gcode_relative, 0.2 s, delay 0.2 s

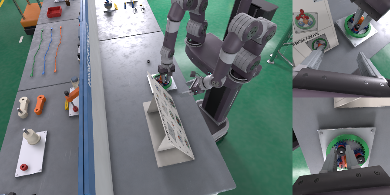R 334 -117 65, 1 0 -100, 98 -20 1, 26. L 315 50 113, 33 -62 -71, -88 -47 0, 90. Base. Camera 872 593 974, -30 -56 -77, -85 52 -4

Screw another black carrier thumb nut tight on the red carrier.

T1 G91 G1 X0.0 Y0.0 Z0.0 A0.0 B-0.2 C-6.4 S15.9
